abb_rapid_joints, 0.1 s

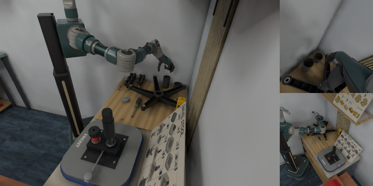R joints 74 57 -79 98 49 -70 76, 624 -260 919, 5 12 -99, 90 -44 -1, 75, tips 15 2 125, 23 92 126, 7 91 126, -10 40 66, -21 39 60. Torso joints 670. Base. Camera 32 -1149 1429, 33 75 -57, 92 -39 2
MoveAbsJ [74.4,57.1,-78.8,98.4,48.6,-70.3,75.5], vmax, fine, tool0;
g_MoveTo 74.5;
Set_thumb [14.6,1.8,124.5];
Set_index [23.3,91.6,125.8];
Set_middle [6.9,90.9,125.6];
Set_ring [-10.0,40.4,65.9];
Set_little [-21.0,38.9,59.6];
Set_torso [670.3];
Set_base [0.0,0.0,0.0];

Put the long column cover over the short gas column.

MoveAbsJ [73.7,49.3,-78.5,90.1,47.1,-68.2,75.5], vmax, fine, tool0;
g_MoveTo 74.6;
Set_thumb [14.7,2.6,124.5];
Set_index [23.4,91.8,125.6];
Set_middle [6.9,91.1,125.7];
Set_ring [-10.0,40.4,65.7];
Set_little [-21.6,39.0,59.1];
